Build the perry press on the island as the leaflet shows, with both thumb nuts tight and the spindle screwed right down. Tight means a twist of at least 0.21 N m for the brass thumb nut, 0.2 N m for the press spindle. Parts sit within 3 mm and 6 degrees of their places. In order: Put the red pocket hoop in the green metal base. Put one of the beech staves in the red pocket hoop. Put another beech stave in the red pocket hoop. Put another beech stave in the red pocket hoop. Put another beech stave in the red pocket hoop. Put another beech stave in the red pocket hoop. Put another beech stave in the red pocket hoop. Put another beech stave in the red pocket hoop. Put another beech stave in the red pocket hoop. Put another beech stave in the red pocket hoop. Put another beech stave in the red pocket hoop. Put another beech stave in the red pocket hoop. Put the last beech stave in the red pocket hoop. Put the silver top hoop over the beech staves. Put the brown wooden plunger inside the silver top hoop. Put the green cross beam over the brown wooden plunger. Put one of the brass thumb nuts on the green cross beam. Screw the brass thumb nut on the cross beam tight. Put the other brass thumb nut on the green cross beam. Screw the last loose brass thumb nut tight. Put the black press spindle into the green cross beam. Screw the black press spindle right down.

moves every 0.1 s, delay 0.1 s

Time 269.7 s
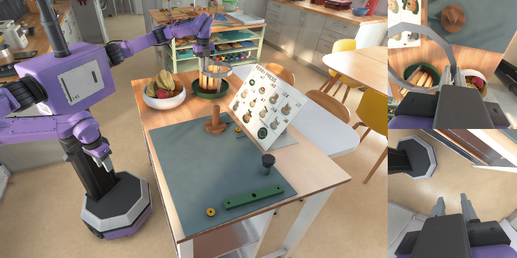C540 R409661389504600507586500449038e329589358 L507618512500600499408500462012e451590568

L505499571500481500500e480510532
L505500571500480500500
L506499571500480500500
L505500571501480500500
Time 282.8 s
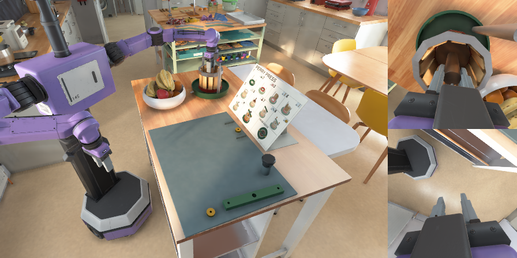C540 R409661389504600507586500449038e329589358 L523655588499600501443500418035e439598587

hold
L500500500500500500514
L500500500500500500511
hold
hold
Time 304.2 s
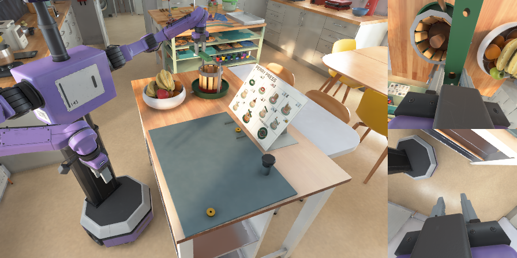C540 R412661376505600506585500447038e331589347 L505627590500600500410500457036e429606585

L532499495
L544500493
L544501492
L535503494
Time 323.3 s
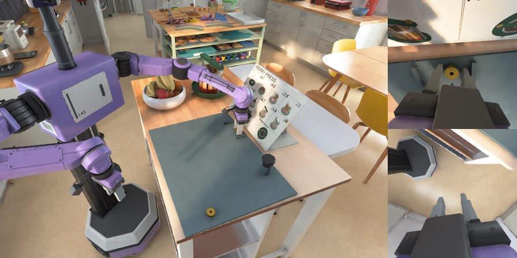C540 R428661357505600507586500448038e348589327 L553688473500600500507500400044e480614508

L500500501500500500460
L500500500500500500469
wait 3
L500493500
L499483501
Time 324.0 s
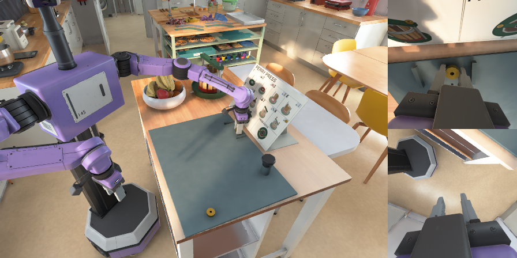C540 R428661357504600507586500448038e348589327 L553688473500600500507500400031e480614508

L498465508500497500500
L496450518500494500500
L494443531500490500500e494474541
L492442541499486500500e490478546
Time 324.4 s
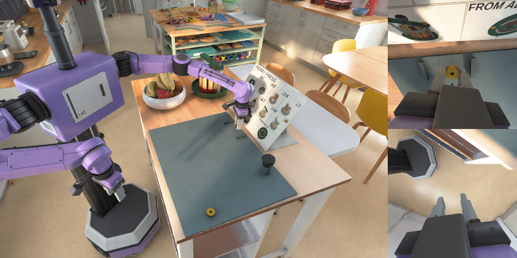C540 R428661357504600507586500448038e348589327 L553679475500600500510500400031e480609514

L491445548500483500500
L491446550500482501500
L490447551500482501500
L490447551500482501500
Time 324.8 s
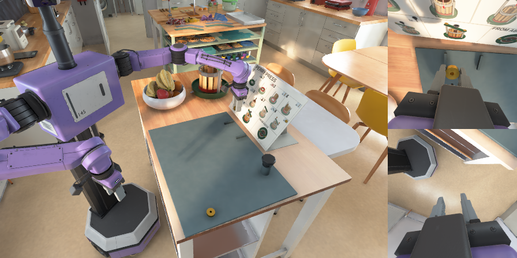C540 R428661358504600507586500448038e348589327 L551660490501600500527500404031e476602529

L490447552500482501500
L490447552500482501500
L490448552500481501500
L490450553500481501500e486492519
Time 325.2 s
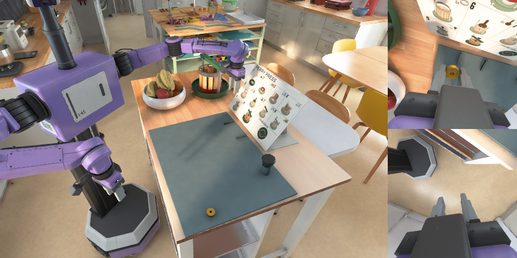C540 R428661357504600507586500448038e348589327 L547643507501600499546499411031e470596540

L489455557501480501500
L488462561501479501500
L488475566501477500500
L487487568500476500500
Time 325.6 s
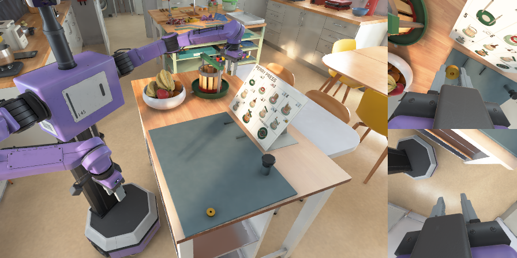C540 R428661357504600507586500448038e348589327 L544627525500600500565500424031e465594546

L487496570500475500500
L487499570500475501500
L487500568501476501500
L488500562501478500500
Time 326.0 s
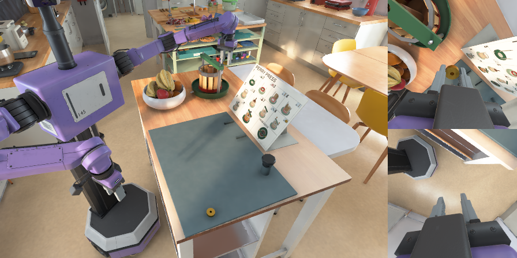C540 R428661357504600507586500448038e348589327 L540624548500600499584499445031e460595553

L490501550501482500500
L493502536501487500500
L496504520
L499505508500497500500
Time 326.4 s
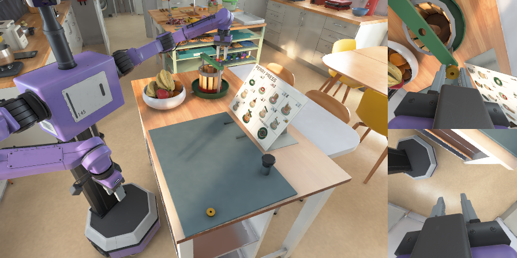C540 R428661358504600507586500448038e348589327 L536624566500600500594500465031e458596556

L500504502
hold
hold
hold
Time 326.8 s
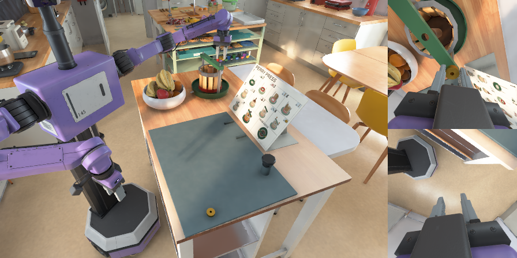C540 R428661357504600507586500448038e348589327 L536626569500600500595500467031e457596556

L498501495
L497502490
L495504486501500500500
L495506486
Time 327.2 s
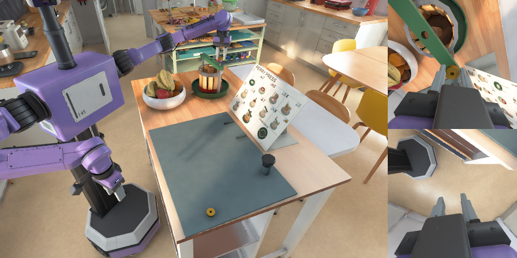C540 R428661357504600507586500448038e348589327 L536626567500600500595500467031e457597557

L496507489
L498507494
hold
hold
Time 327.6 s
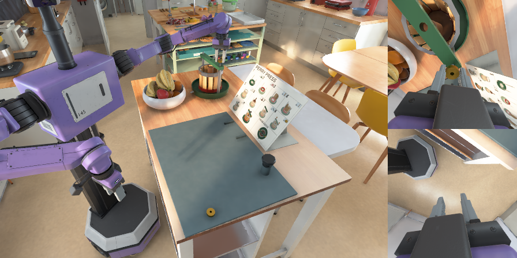C540 R428661357504600507586500448038e348589327 L534629564500600501595500468031e455599559

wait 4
L500500500
L500501500499500499500
L500503500
L499504500
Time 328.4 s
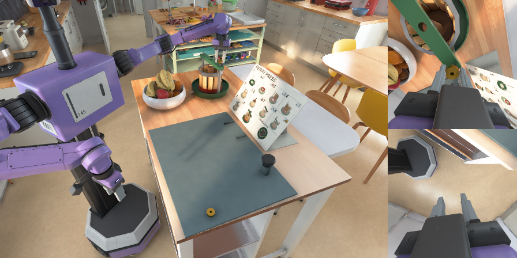C540 R428661357504600507586500448038e348589327 L535629564500600500595500467031e454599559

L499506500
L499507500
L500507500
L500507500
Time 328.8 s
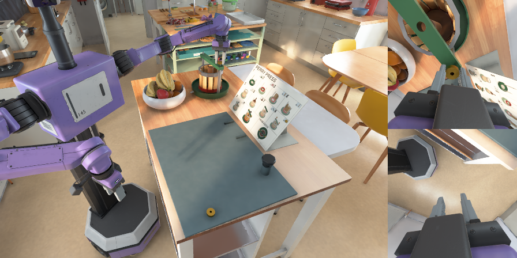C540 R428661357504600507586500448038e348589327 L534631564501600500595499468031e454600560

hold
hold
L500499500
hold
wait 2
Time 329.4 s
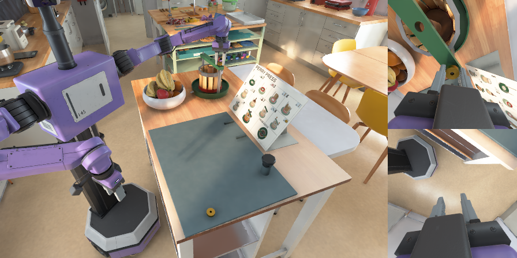C540 R428661357504600507586500448038e348589327 L535633564501600500595499467031e453601560

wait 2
L499499500500516500500
L499499500500533500500
L499499500500551500500
L499499500500560500500
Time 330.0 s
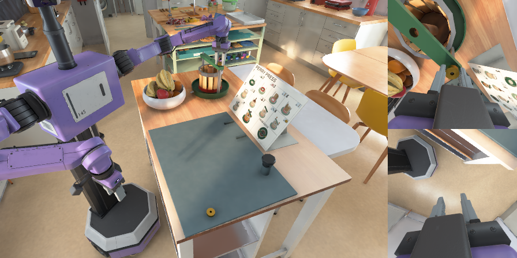C540 R428661357504600507586500448038e348589327 L534633564501600500585499448031e453601560

L499500500500565500500
L499500500500567500500
L499500500500567500500
L499500500500567500500
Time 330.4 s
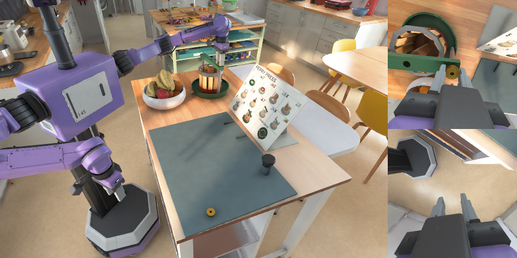C540 R428661357504600507586500448038e348589327 L534633564500600499527499404031e453601560

L499500500500567500500
L499500500500568500500
L499500500500568500500
L499500500500567500500
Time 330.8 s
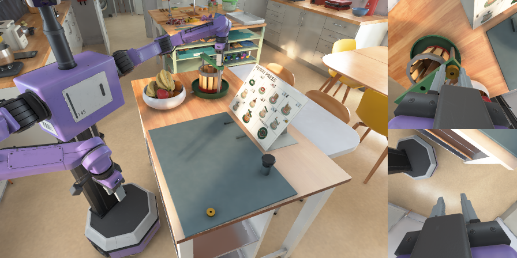C540 R428661357504600507586500448038e348589327 L534633564500600500451500413031e454600560

L499500500500567500500
L499500500500567500500
L499500500500567500500
L499500500500567500500
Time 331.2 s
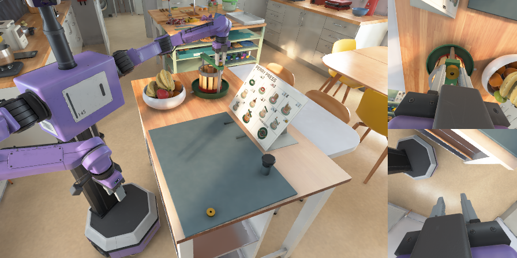C540 R428661357504600507586500448038e348589327 L534633564500600500404500472031e454600559

L499500500500567500500
L499500500500568500500
L499500500500568500500
L499500500500567500500
